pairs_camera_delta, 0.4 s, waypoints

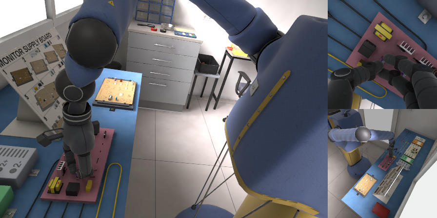R -230 167 567, -18 82 54, -57 -53 62, 0, tips 0 -10 175, 15 12 178, -15 1 174. Camera 531, 17 -83 -53

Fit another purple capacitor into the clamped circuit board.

position x=+4 y=-17 z=-10 rotation rx=+0.0 ry=+0.0 rz=-0.1 thumb thumb_x=+0 thumb_y=+16 thumb_z=-8 index index_x=+0 index_y=-20 index_z=-9 middle middle_x=+0 middle_y=-7 middle_z=-3
